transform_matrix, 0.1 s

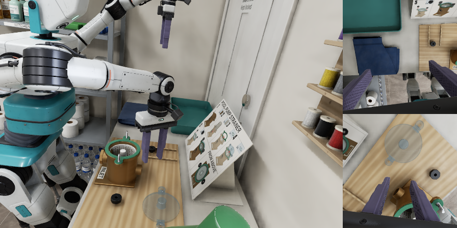R 503 -235 158, 0 1 -100, -85 -52 0, 45. L 500 240 473, 0 0 -100, 9 -100 0, 128. Base. Camera 489 -868 602, 8 91 -40, 99 -3 14
right matrix: 0.524 -0.852 0.000 0.503 -0.852 -0.524 0.006 -0.235 -0.005 -0.003 -1.000 0.158; gripper: 0.045
left matrix: 0.996 0.091 0.001 0.500 0.091 -0.996 -0.002 0.240 0.000 0.002 -1.000 0.473; gripper: 0.128
base: 0.000 0.000 0.000

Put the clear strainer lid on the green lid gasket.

right matrix: 0.568 -0.823 0.004 0.531 -0.823 -0.568 -0.006 -0.278 0.007 0.000 -1.000 0.143; gripper: 0.058
left matrix: 0.996 0.091 0.000 0.500 0.091 -0.996 -0.002 0.240 0.000 0.002 -1.000 0.473
